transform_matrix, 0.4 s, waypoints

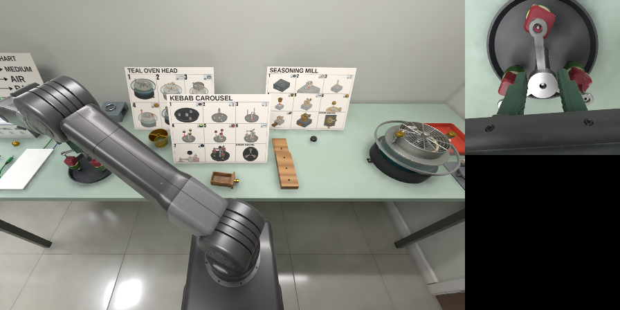R 443 618 992, 0 0 -100, 88 48 0, 35. Base. Head 0 50. Camera -92 4 1577, 64 0 -77, 0 -100 0
matrix: -0.479 0.878 0.002 0.443 0.878 0.479 0.001 0.618 -0.001 0.002 -1.000 0.992; gripper: 0.035
base: 0.000 0.000 0.000
head: -0.001 0.873

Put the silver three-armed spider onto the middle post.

matrix: -0.479 0.878 0.002 0.443 0.878 0.479 0.000 0.618 -0.001 0.002 -1.000 0.982; gripper: 0.000
